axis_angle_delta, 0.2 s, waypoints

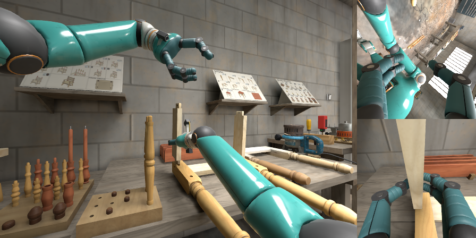R 785 -74 851, 95 24 -22, 24 -97 1, 16, tips 0 -17 145, 12 16 147, -12 16 146. L 503 -98 1096, -45 -69 -57, 6 -66 75, 48, tips 0 33 145, 12 -32 146, -12 -32 146. Base. Head -6 0. Camera 182 -10 960, 99 -11 0, -11 -99 0

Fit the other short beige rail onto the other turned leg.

right position: 0.0 -0.1 -0.4; rotation: -0.72 0.11 0.68 0.7; gripper: 0.1; thumb: 0.0 2.7 -1.4; index: 0.0 -2.4 -1.1; middle: 0.0 -2.2 -1.0
left position: 0.0 0.0 0.0; thumb: 0.0 0.0 0.0; index: 0.0 0.0 0.0; middle: 0.0 -0.1 0.0
base: 0.0 0.0 0.0
